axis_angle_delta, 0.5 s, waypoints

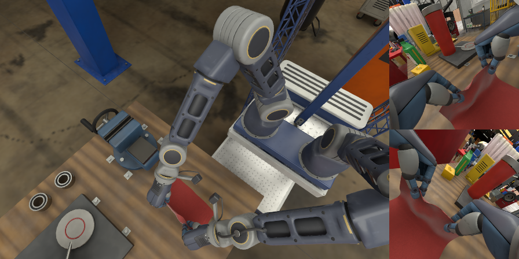R 701 -219 967, 2 17 -99, 100 0 2, 0, tips 12 32 106, 14 44 106, 5 37 53, -9 36 47. L 710 -122 963, -11 -46 -88, -97 24 -1, 0, tips 12 -32 106, 14 -43 106, 5 -38 53, -8 -36 47. Camera 723 -105 1664, -37 -26 -89, -62 78 3

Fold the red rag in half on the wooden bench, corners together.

right position: -5.1 0.2 -1.5; rotation: 0.14 -0.99 -0.05 10.9; thumb: 0.1 1.3 -0.5; index: 0.2 -1.2 -0.4; middle: 0.0 0.0 0.0; ring: 0.0 0.0 0.0
left position: -4.7 0.4 -1.1; rotation: -0.22 -0.97 -0.04 11.4; thumb: 0.1 -1.5 -0.5; index: 0.2 1.2 -0.5; middle: 0.0 0.0 0.0; ring: 0.0 0.1 0.0
